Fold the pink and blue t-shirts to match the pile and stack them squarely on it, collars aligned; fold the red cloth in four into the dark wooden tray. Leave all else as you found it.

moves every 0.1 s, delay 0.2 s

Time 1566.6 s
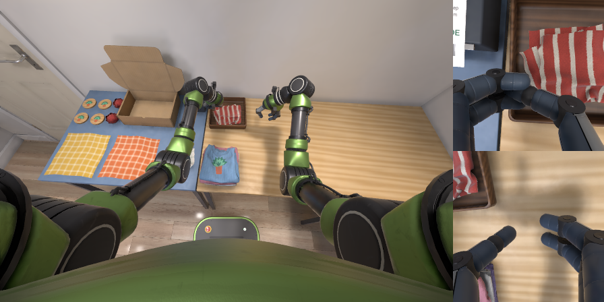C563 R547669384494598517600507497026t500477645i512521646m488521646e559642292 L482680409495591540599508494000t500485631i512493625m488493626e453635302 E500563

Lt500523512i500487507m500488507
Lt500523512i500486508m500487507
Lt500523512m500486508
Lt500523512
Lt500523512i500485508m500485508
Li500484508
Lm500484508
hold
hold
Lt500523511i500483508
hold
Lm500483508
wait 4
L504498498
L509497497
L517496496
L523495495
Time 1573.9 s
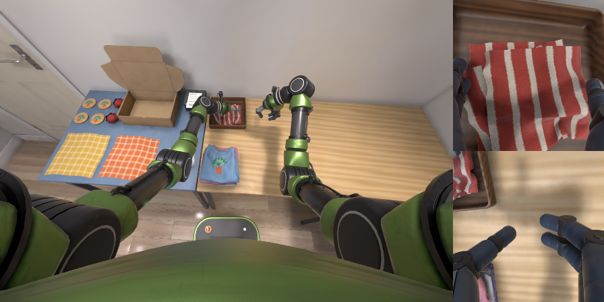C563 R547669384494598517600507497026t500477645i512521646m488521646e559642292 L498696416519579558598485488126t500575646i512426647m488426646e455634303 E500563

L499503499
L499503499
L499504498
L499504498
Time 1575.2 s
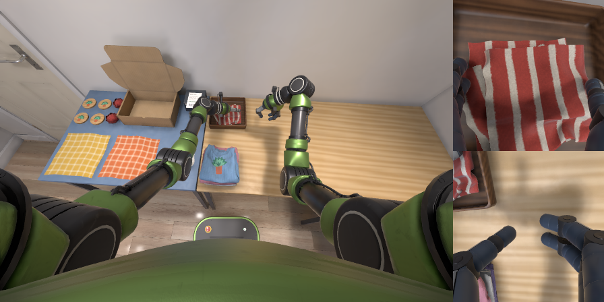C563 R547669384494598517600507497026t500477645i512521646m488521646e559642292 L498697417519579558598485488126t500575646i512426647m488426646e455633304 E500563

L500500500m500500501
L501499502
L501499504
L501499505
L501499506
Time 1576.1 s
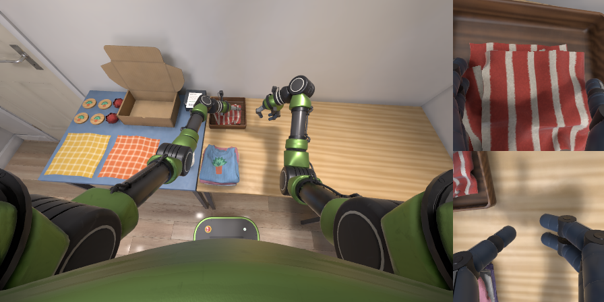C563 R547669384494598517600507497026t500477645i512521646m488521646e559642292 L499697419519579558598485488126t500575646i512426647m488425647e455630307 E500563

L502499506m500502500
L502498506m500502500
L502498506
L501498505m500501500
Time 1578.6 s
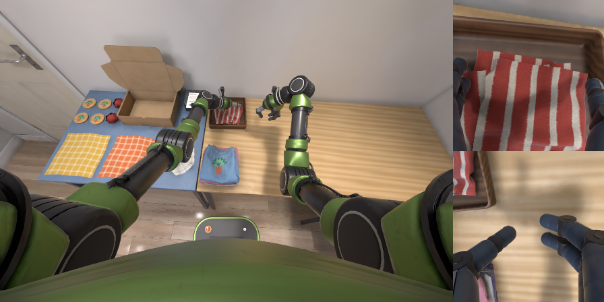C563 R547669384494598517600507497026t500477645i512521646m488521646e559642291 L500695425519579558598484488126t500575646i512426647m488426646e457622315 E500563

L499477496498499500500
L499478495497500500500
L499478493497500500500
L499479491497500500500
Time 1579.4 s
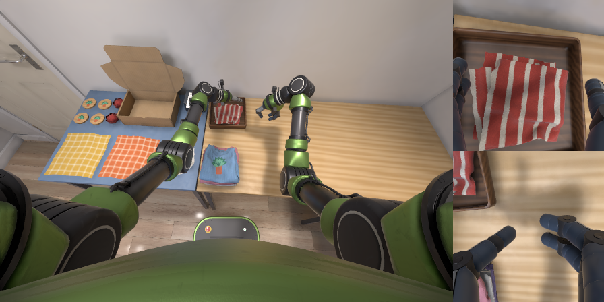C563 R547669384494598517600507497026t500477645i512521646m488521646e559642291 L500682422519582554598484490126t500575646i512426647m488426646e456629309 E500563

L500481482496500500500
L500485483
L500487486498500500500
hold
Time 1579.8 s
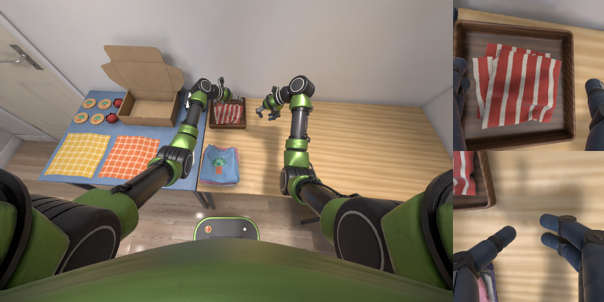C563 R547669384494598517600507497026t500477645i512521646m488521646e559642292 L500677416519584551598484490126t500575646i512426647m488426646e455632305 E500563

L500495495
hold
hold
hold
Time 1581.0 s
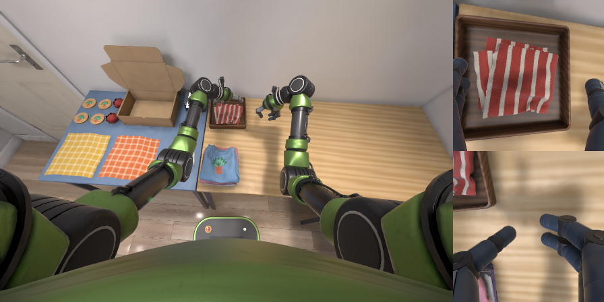C563 R547669384494598517600507497026t500477645i512521646m488521646e559642292 L500674414519585549598484490126t500575646i512426647m488426646e455634303 E500563

L498502504501499502500t500488500i500512500m500512500
L497504508502499504500m500511500
L497506511503499505500t500490499i500510499m500511499
L497508512504498505500t500490500i500510500m500510500
L497509512505498505500t500493501i500505501m500506501
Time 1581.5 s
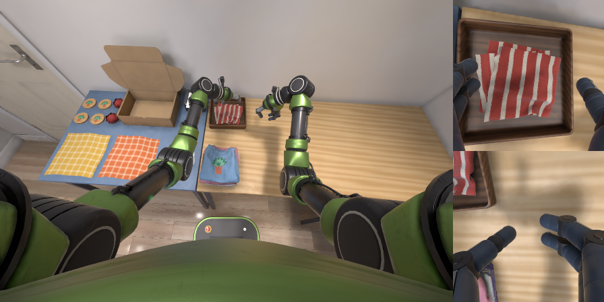C563 R547669384494598517600507497026t500477645i512521646m488521646e559642292 L500675416517585550599486491108t500563646i512438647m488438647e456633304 E500563

L497510511505498506500t500498500i500502500m500503500
L497510511505498506500t500495500i500503500m500504500
L497510509504498506500t500483500i500513500m500514500
L497511508504498506500t500499500i500500499m500501500
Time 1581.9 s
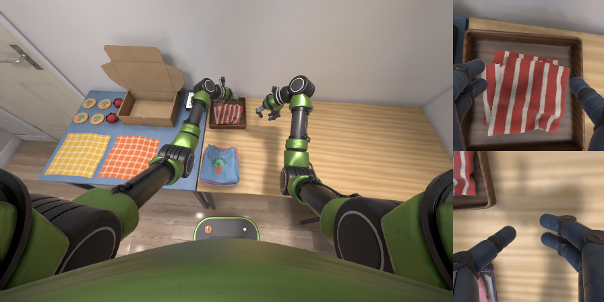C563 R547669384494598517600507497026t500477645i512521646m488521646e559642292 L499679420510583555599493492093t500556646i512445647m488446647e457631306 E500563

L496511507504498505500t500503499i500499499m500497499
L496512507504498504500t500508499m500493499
L495513506503498503500i500498500m500496500
L495514505503498503500
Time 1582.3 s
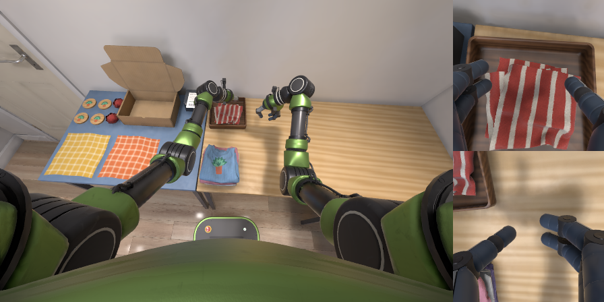C563 R547669384494598517600507497026t500477645i512521646m488521646e559642292 L498683423504581558600499495086t500552646i512448647m488450647e458630307 E500563

L494514504503498502500
L494515503503498502500
L494515502502498502500
L495515502502498502500
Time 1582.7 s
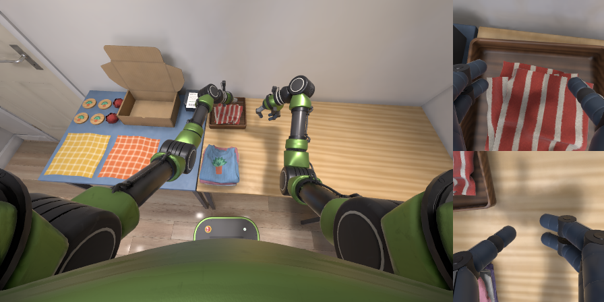C563 R547669384494598517600507497026t500477645i512521646m488521646e559642291 L496687426500579561600502497089t500554645i512447647m488447647e459628308 E500563

L496515501
L498515501
L498513500
L498510499
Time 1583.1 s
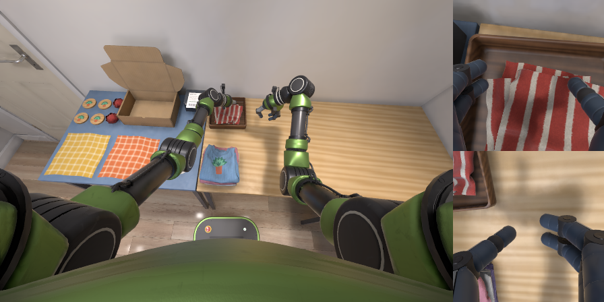C563 R547669384494598517600507497026t500477645i512521646m488521646e559642291 L495692427497578562600504499089t500554645i512447647m488447647e459627310 E500563

hold
hold
hold
hold
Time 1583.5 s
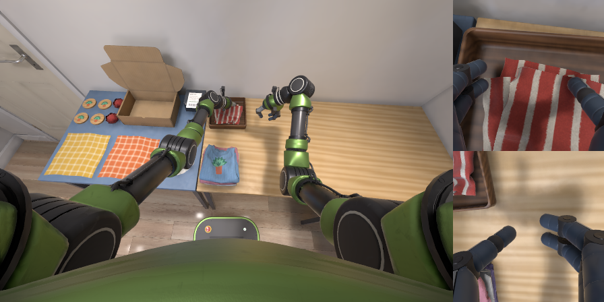C563 R547669384494598517600507497026t500477645i512521646m488521646e559642291 L494696427497578563600504499089t500554645i512447647m488447647e459625311 E500563

L500500498
L500501498501500500500
L501502498
L500502498
L500502498
L499502498
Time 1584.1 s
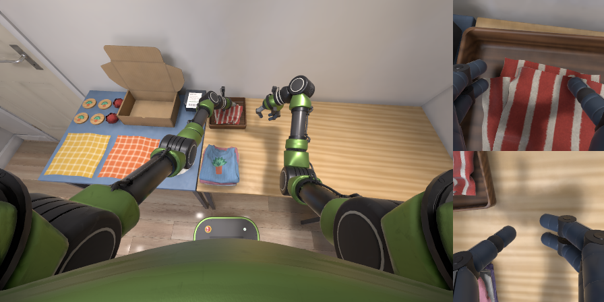C563 R547669384494598517600507497026t500477645i512521646m488521646e559642291 L494697427497578563600504499089t500554645i512447647m488447647e459625311 E500563

L499502498
L499503498
L499503498
L500503498
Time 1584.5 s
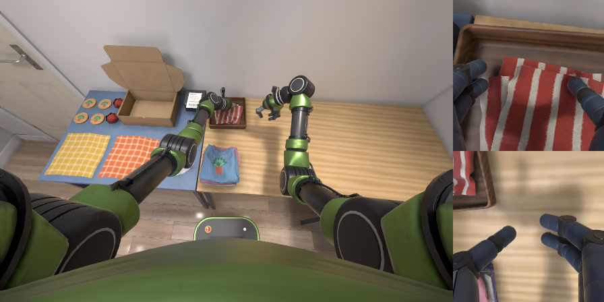C563 R547669384494598517600507497026t500477645i512521646m488521646e559642291 L494698427497577563600504499089t500554645i512447647m488447647e460625312 E500563

L500502498
L500502498
L499502498
L499502499
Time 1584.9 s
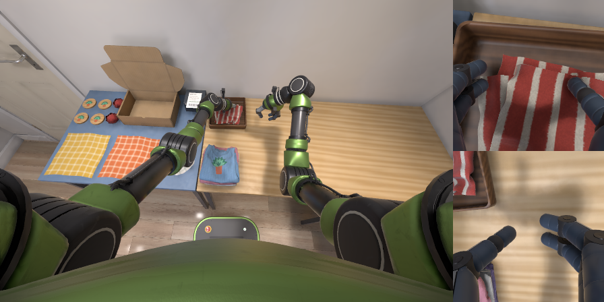C563 R547669384494598517600507497026t500477645i512521646m488521646e559642291 L494699427497577563600504499089t500554645i512447647m488447647e460624313 E500563

L499502499
L499502498
L499503497
L499498498
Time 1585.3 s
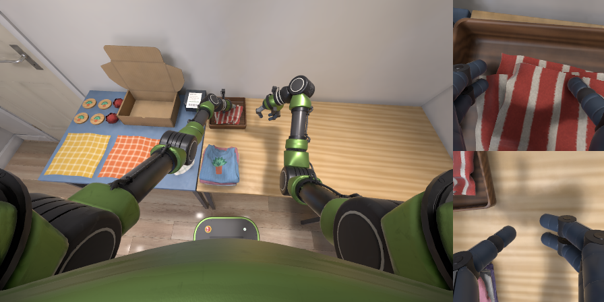C563 R547669384494598517600507497026t500477645i512521646m488521646e559642292 L494700427497577563600504499090t500554645i512447647m488447647e460622314 E500563

hold
L499498498
Lt500501500
hold
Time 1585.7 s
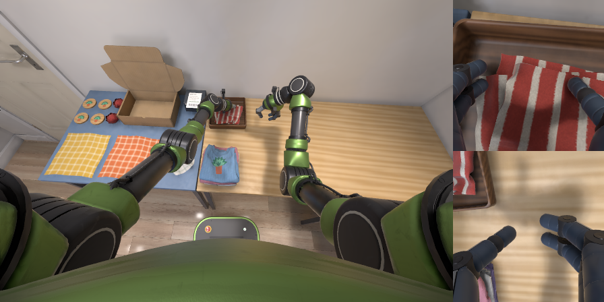C563 R547669384494598517600507497026t500477645i512521646m488521646e559642292 L494700427497577563600505499090t500554645i512447647m488447647e460622315 E500563

hold
L500499497500500501500t500497500i500503500m500503500
L500500498t500488500i500511500m500511500
L501500499501499502500t500488500i500512500m500511500
Lt500488500i500512500m500512500
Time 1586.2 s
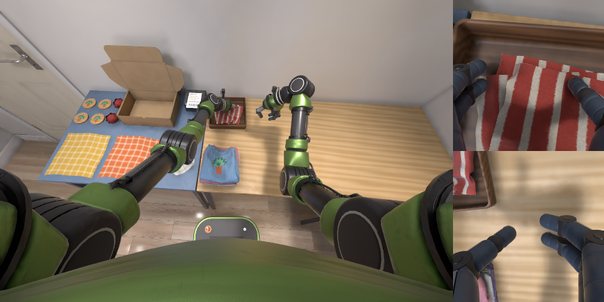C563 R547669384494598518600507497026t500477645i512521646m488521646e559642292 L494700427497577563600505499090t500554645i512447647m488447647e460622314 E500563

L501500498t500490500i500510500m500512500
L501500498t500495500i500505500
L501500498501500500500t500495500i500504500m500505500
L501500498501499501500m500505500
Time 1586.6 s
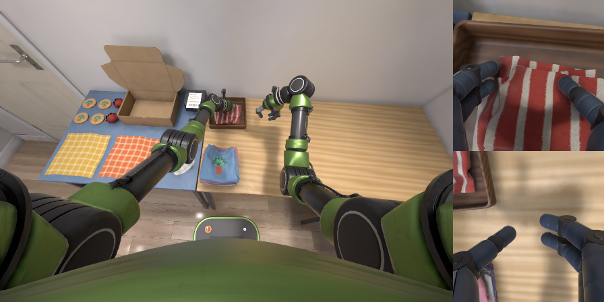C563 R547669384494598518600507497026t500477645i512521646m488521646e559642292 L495700428495577564600506500065t500541645i512461647m488457647e461622315 E500563

L501500498
L501499498501499501500m500505500
L501499498t500495499i500504499
L501499498502499500500t500485497i500512498m500511498
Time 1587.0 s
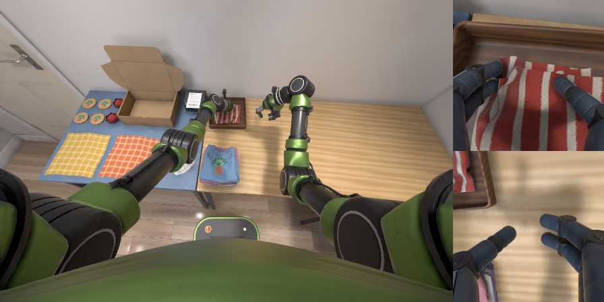C563 R547669384494598517600507497026t500477645i512521646m488521646e559642292 L495700428494576564600507501058t500537645i512464647m488460647e461621315 E500563

Lt500478494i500518496m500516497
L500499498t500485497i500512498m500512498
L500499498501500501500t500494500i500507500m500508500
hold
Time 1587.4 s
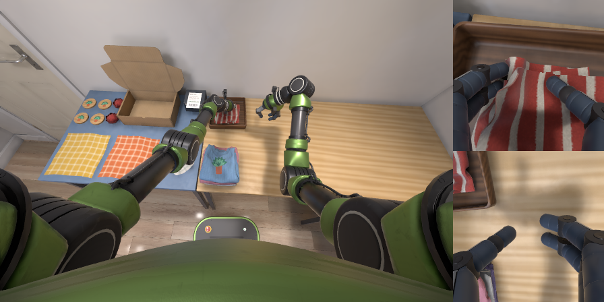C563 R547669384494598517600507497026t500477645i512521646m488521646e559642292 L496700428493575566600508502036t500524643i512474645m488469645e462622314 E500563

Lt500518504i500486502m500490502
Lt500518503i500485502m500487502
Lm500485502
Lt500508501m500489501
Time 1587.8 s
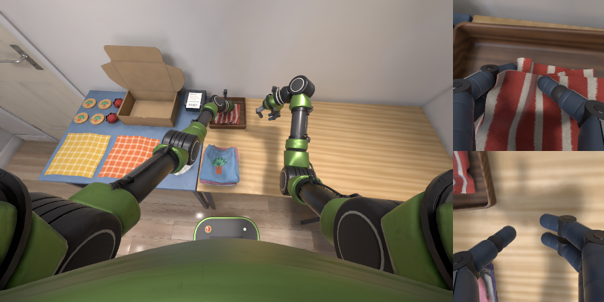C563 R547669384494598518600507497026t500477645i512521646m488521646e559642292 L496700428492575566600509502027t500521643i512478645m488475645e462622314 E500563

L499498498t500505500m500493500
Lt500504500
Lt500504500m500503500
Lm500505500
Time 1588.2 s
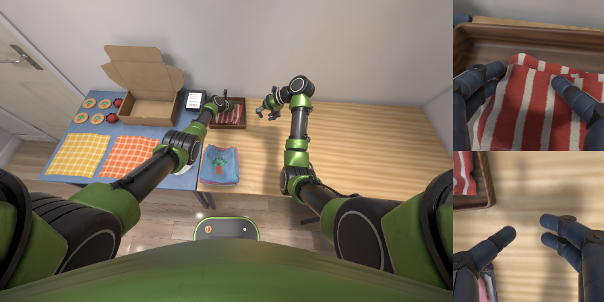C563 R547669384494598517600507497026t500477645i512521646m488521646e559642292 L496700428492575566600509502055t500535645i512466647m488460647e462622314 E500563

Lm500506500
hold
Lt500500501
hold
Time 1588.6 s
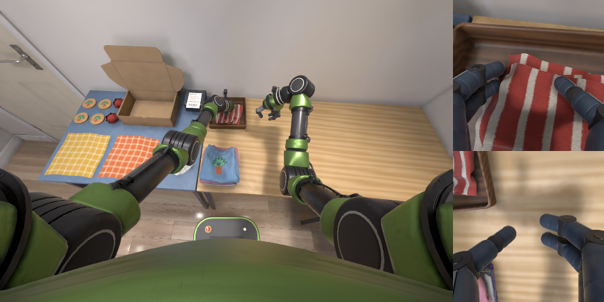C563 R547669384494598517600507497026t500477645i512521646m488521646e559642292 L496700428492575566600509502056t500538645i512465647m488463647e462622314 E500563

L499497498
L498494498t500499500
L497489498500500499500
L496484498
L496480497499500498500t500499500
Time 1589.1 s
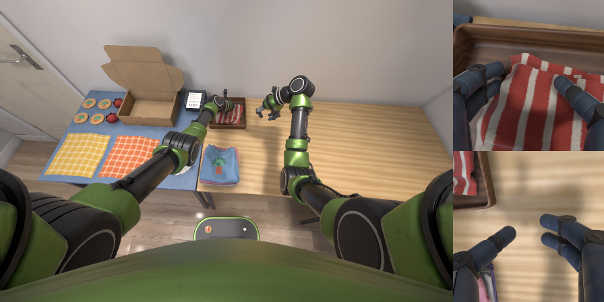C563 R547669384494598517600507497026t500477645i512521646m488521646e559642292 L496700428492575566600509502055t500537646i512465647m488465647e462623313 E500563

L497479495
L498478495498501499500
L498479493497501499500
L498479493496502498500
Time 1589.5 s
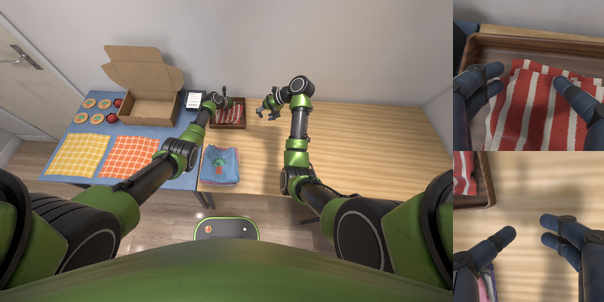C563 R547669384494598517600507497026t500477645i512521646m488521646e559642292 L495694427494575565600507501054t500537646i512465647m488465647e460627310 E500563

L498480492495502498500
L499481491495502498500
L499481490495501498500
L499482489495501498500
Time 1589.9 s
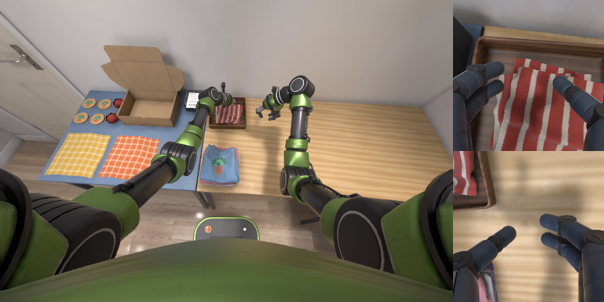C563 R547669384494598517600507497026t500477645i512521646m488521646e559642292 L494688425497578562600505499054t500536646i512465647m488465647e459629307 E500563

L498482487495501498500
L498482486495501498500
L498483485495501498500
L499483484495502498500
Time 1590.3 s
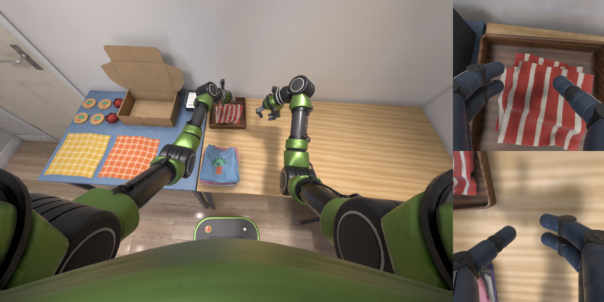C563 R547669384494598517600507497026t500477645i512521646m488521646e559642292 L494682422499582558600503497054t500536646i512465647m488465647e458631306 E500563

L499484483495502498500
L499486484495502498500
L499489486496501498500
L499492490
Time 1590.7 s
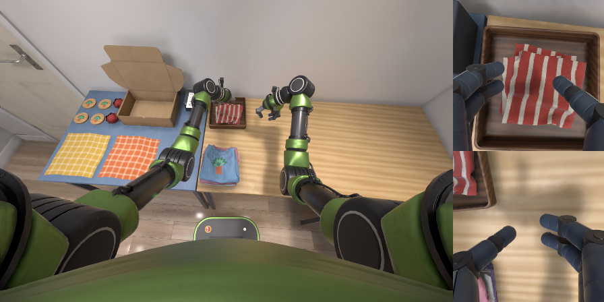C563 R547669384494598517600507497026t500477645i512521646m488521646e559642292 L494677417502585553600501495054t500536646i512465647m488465647e457633303 E500563

hold
L500498497499500500500
hold
L500499499
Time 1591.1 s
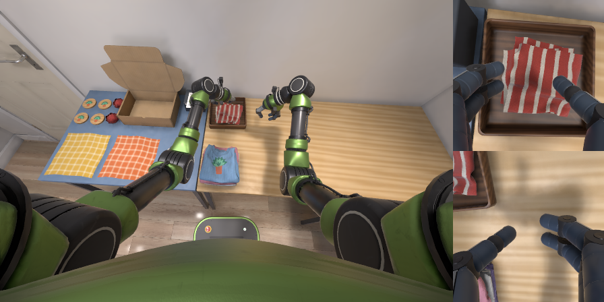C563 R547669384494598517600507497026t500477645i512521646m488521646e559642292 L494675414503586551600499495054t500536646i512465647m488465647e456634302 E500563

hold
Rt500494500i500506500m500506500 L499498498t500504500i500495500m500495500
R500497498t500486500i500515500m500514500 L499495496t500513500i500486500m500487500
R500495496501500500500t500478500i500522500m500522500 L499491493t500521500i500479500m500479500
R501492495502500500500t500474500i500527500m500526500 L499486490499500500500t500526500i500474500m500474500
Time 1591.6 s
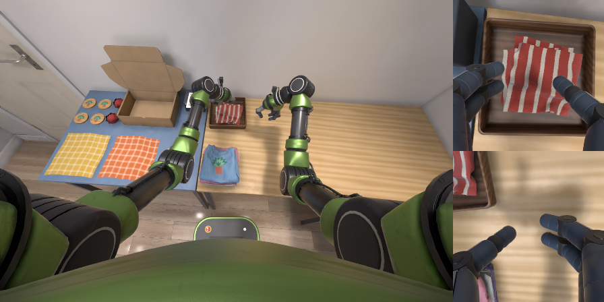C563 R547669384494598517600507497028t500477645i512522646m488522646e559642292 L494675414503586550600499495055t500537646i512465647m488464647e456634302 E500563

R502491493t500473500i500528500m500528500 L499482486t500526499i500473499m500473499
R502490493502500500500t500473500i500527500m500526500 L498479485498500500500t500516500i500483500
R502490492502500499500t500476500i500520501m500520501 L497479484t500511499i500489499m500489499
R502489493503500499500i500512500m500512500 L496480484
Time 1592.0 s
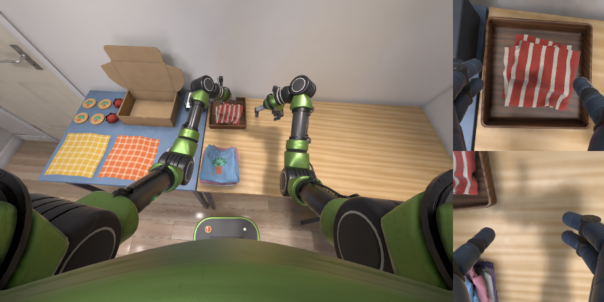C563 R548667383494598519600507497083t500449646i512549647m488549647e559643291 L494672411503587550600499495110t500564646i512437647m488437648e456636300 E500563

R503489493i500509499m500509499 L495481483498500500500
R503490493503500500500i500505499 L494482483
R503491492 L493483483
R503492492503500500500m500502500 L493485484499500499500
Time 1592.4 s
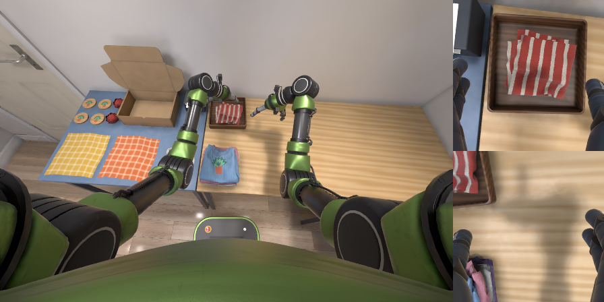C563 R549664381495598521600506497126t500425646i512570647m488570647e560644289 L493665406503587548600499495126t500575645i512427646m488426647e456637298 E500563

R503492492 L493486483
R503492492503500500500 L492487484499500500500
R503492492 L490488483
R503492491502500500500 L488488483499500500500
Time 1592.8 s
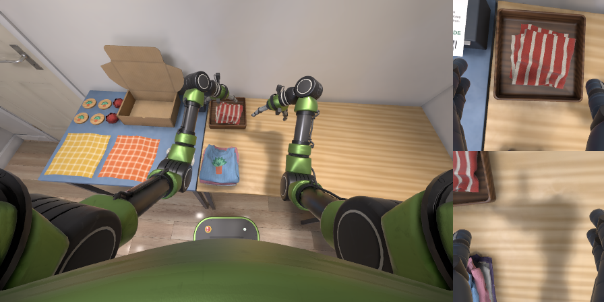C563 R550662379495597524600506497126t500425646i512574646m488574646e560645287 L491660401504588547600498495126t500575645i512426646m488426647e454639296 E500563

R504493491502500500500 L487488483499500500500
R504493491502500500500 L485489483
R504494492502500500500 L484490483
R504494492502500500500 L483490482499500500500
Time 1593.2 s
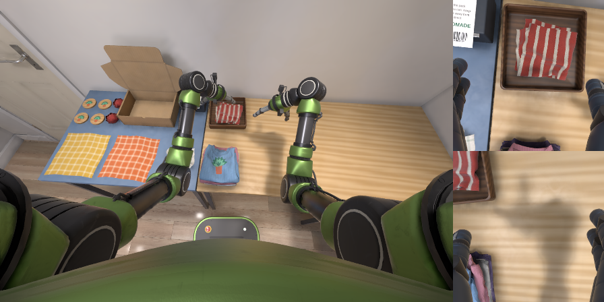C563 R551659377495596527600506497126t500425646i512574646m488574647e560646285 L488656396504588547600498495126t500575645i512426646m488426647e453641293 E500563

R504494491502500500500 L483490482
R504494491503500500500 L482491482498500500500
R505494491 L481491482
R505494491503500500500 L481491482
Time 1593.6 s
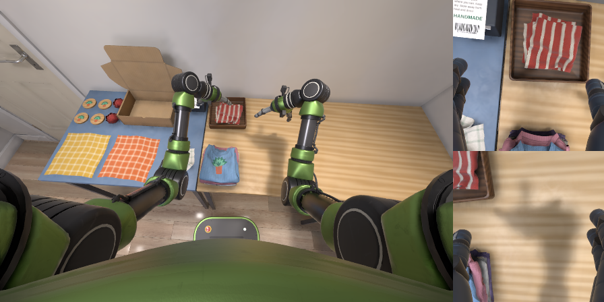C563 R553657374495596529600506497126t500425646i512574646m488574647e561647283 L483653391504589546600498495126t500575645i512426646m488426647e451643290 E500563

R505494491 L480492482
R504494491502500499500 L481493482
R504494491502500499500 L481494483499500500500
R504495491502500500500 L481495483
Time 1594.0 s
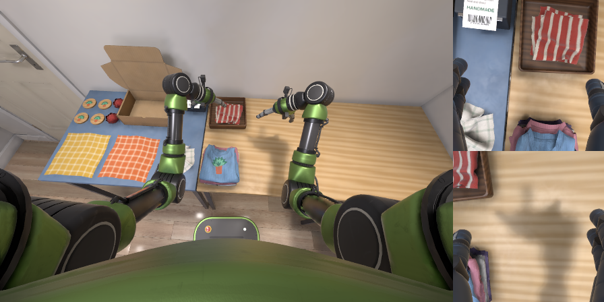C563 R554656372494595532600507498126t500425646i512574646m488574647e561648280 L477651385504589545600498495126t500575645i512426646m488426647e449645287 E500563

R505495491502500500500 L481495483
R505495491502500500500 L482496483
R505495491502500500500 L483496483
R504495491502500500500 L483497482499500500500
